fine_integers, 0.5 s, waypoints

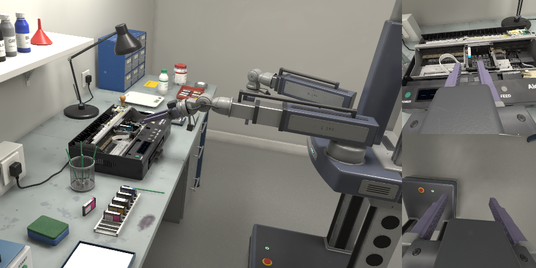R 419 -350 829, 0 0 -100, 0 -100 0, 80. L 812 155 962, 90 1 -44, 1 -100 0, 30. Camera 452 1423 1536, 10 -90 -43, -98 -16 11
41909,-34970,82905,31411,0,-8,8000,81172,15483,96244,-26635,-142,-16611,3004

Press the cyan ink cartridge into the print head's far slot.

done
